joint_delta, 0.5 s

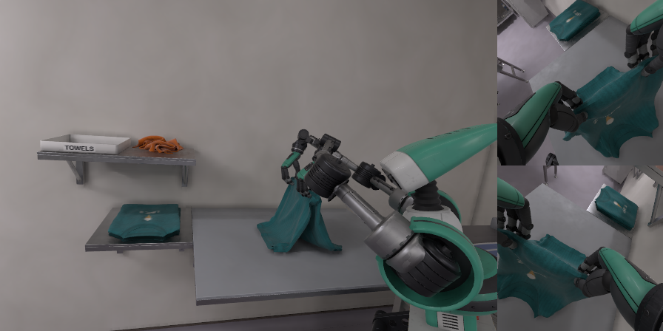R joints 119 38 -76 55 104 -103 -19, 595 -256 1065, -36 -9 -93, 64 70 -32, 3, tips 14 41 123, 18 59 125, 4 60 125, -12 57 120, -27 55 109. L joints 134 -3 -88 72 97 -99 117, 486 -146 1062, -13 -32 -94, -75 -58 30, 3, tips 17 -40 123, 20 -60 126, 5 -57 125, -12 -53 122, -28 -53 110. Torso joints 156. Base. Camera 130 894 1354, 52 -83 -19, -83 -54 9

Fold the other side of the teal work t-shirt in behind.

R547496517480493485561497t505528485i501481493m501492497r501500500l500501500 L553489505434515483392497t502472486i500520492m500509496r500501500l500500500 T501 B500500500
